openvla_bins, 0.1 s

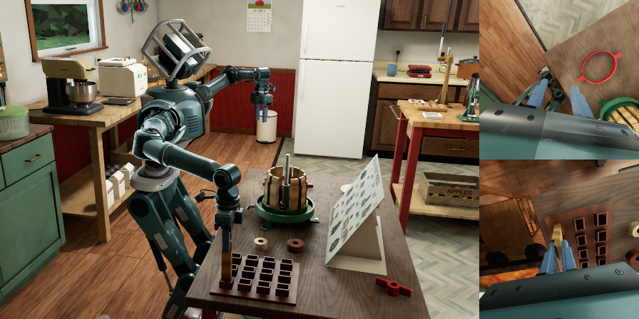R -36 243 1249, -1 94 33, 19 -32 93, 11. L 101 -195 2082, -1 94 33, 60 28 -75, 44. Base. Camera 799, 2 -94 -34

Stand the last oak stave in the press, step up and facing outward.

128 122 126 128 128 128 0 128 128 128 128 128 128 101 128 128 128
